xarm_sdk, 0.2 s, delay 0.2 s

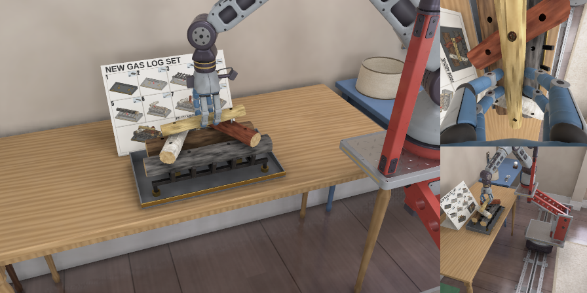R 542 564 188, 0 0 -100, -100 1 0, 33, tips 18 -24 146, 18 24 146, -18 25 147, -18 -24 146. Base. Camera -418 827 750, 79 -25 -56, -31 -95 -2
arm.set_servo_cartesian([541.5, 563.9, 187.5, -179.9, 0.2, -90.3])
arm.set_gripper_position(219)
arm.move_thumb(18.0, -24.0, 145.9)
arm.move_index(18.4, 24.5, 146.4)
arm.move_middle(-18.4, 24.5, 146.7)
arm.move_ring(-18.4, -24.0, 146.2)
base.move(0.0, 0.0, 0.0)

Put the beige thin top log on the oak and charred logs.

arm.set_servo_cartesian([542.2, 561.5, 261.6, -179.9, 0.2, -90.3])
arm.set_gripper_position(406)
arm.move_thumb(18.0, -39.4, 146.1)
arm.move_index(18.4, 39.4, 146.4)
arm.move_middle(-18.4, 39.4, 146.6)
arm.move_ring(-18.4, -38.8, 146.1)
base.move(0.0, 0.2, 0.0)
